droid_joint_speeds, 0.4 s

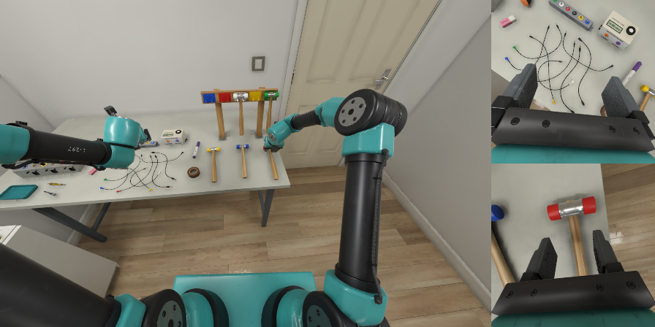R joints -1 47 88 133 -25 35, 731 -162 61, 45 1 -89, 2 -100 0, 53. L joints 14 10 130 -120 33 118, 572 436 259, 61 43 -66, 52 -85 -6, 94. Camera 49 -2 680, 67 -2 -74, -2 -100 0

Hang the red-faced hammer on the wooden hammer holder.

[0.00, 0.00, 0.00, 0.00, 0.00, 0.00, 0.43, 0.04, -0.02, 0.01, -0.04, -0.01, 0.02, 0.00]
